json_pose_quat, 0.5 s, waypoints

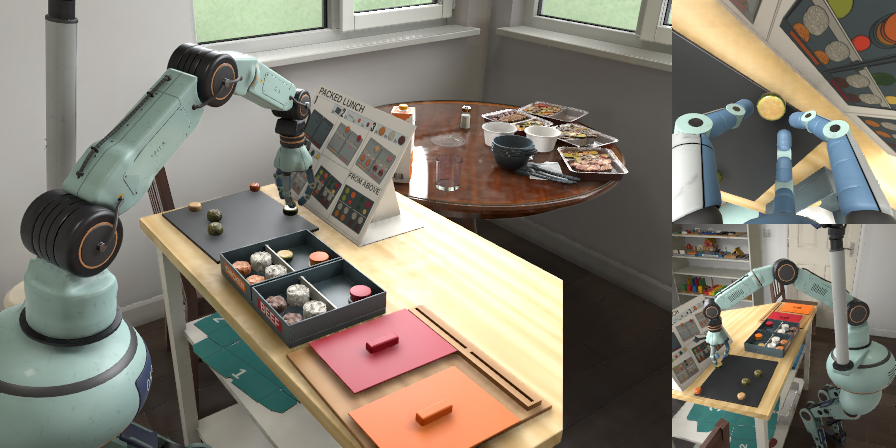R 392 476 52, 0 0 -100, 50 -87 0, 35, tips 0 -47 146, 13 8 147, -13 8 147. Base. Camera 196 -1033 752, 18 88 -45, 98 -20 0
{"arm": {"position": [0.392, 0.476, 0.052], "rotation": [0.002, -0.967, -0.256, -0.003], "gripper": 0.035, "thumb": [0.000, -0.047, 0.146], "index": [0.013, 0.008, 0.147], "middle": [-0.013, 0.008, 0.147]}, "base": [0.000, 0.000, 0.000]}

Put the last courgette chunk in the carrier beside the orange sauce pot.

{"arm": {"position": [0.394, 0.477, 0.026], "rotation": [0.004, -0.967, -0.257, -0.002], "gripper": 0.037, "thumb": [0.000, -0.047, 0.147]}}
